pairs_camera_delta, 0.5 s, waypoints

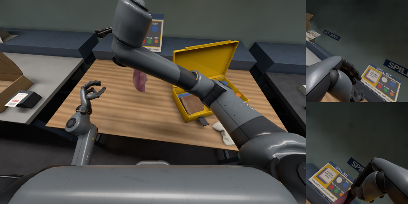R -72 -299 404, -4 -12 99, -4 -99 -12, 0, tips 14 39 124, 23 45 123, 6 48 125, -14 43 56. L -285 -85 555, 57 -56 60, 72 69 -6, 23, tips 17 -27 124, 25 -67 125, 6 -66 124, -13 -40 67. Base. Head 0 55. Camera 655, 0 -57 -82

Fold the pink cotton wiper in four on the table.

R: position x=+0 y=+0 z=+0 thumb thumb_x=+4 thumb_y=+18 thumb_z=-7 index index_x=-1 index_y=-5 index_z=-2 middle middle_x=+0 middle_y=-8 middle_z=-4 ring ring_x=+0 ring_y=-1 ring_z=+1 | L: position x=+0 y=+0 z=+0 grip=+1 thumb thumb_x=+0 thumb_y=+0 thumb_z=+0 index index_x=+0 index_y=+0 index_z=+0 middle middle_x=+0 middle_y=+0 middle_z=+0 ring ring_x=+0 ring_y=+0 ring_z=-1 | base forward=+0 left=+0 turn_left=+0.0
